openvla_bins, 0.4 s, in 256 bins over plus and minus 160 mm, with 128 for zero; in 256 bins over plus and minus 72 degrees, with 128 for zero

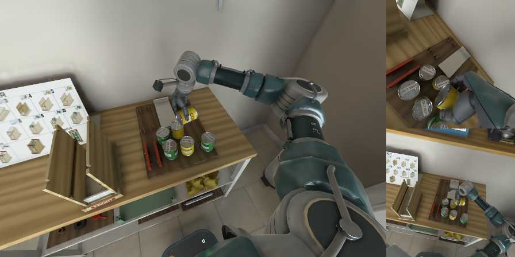R -44 -58 620, 20 82 53, -52 -38 77, 57, tips 16 12 124, 21 84 125, 4 84 125, -13 83 121, -28 80 109. Base. Head -25 50. Camera 1446, 0 -63 -77

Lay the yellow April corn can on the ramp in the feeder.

62 142 79 125 130 128 113 128 128 128 128 128 128 128 128 128 128 128 128 128 128 128 128 128 128 128 128
